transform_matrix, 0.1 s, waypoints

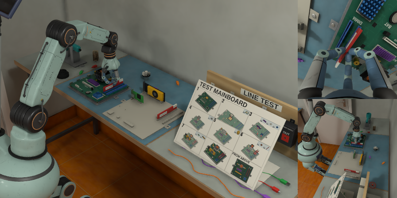R 505 105 46, 0 -5 -100, 0 100 -5, 8, tips 0 -14 145, 8 8 145, -7 8 146. Base. Camera -658 -1385 1148, 58 61 -54, 72 -69 0
matrix: -1.000 -0.002 0.000 0.505 -0.002 0.999 -0.046 0.105 0.000 -0.046 -0.999 0.046; gripper: 0.008; thumb: 0.000 -0.014 0.145; index: 0.008 0.008 0.145; middle: -0.007 0.008 0.146
base: 0.000 0.000 0.000

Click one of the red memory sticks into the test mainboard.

matrix: -1.000 -0.002 0.001 0.505 -0.002 0.999 -0.046 0.105 0.000 -0.046 -0.999 0.048; gripper: 0.006; thumb: 0.000 -0.012 0.145; index: 0.007 0.007 0.144; middle: -0.006 0.007 0.145
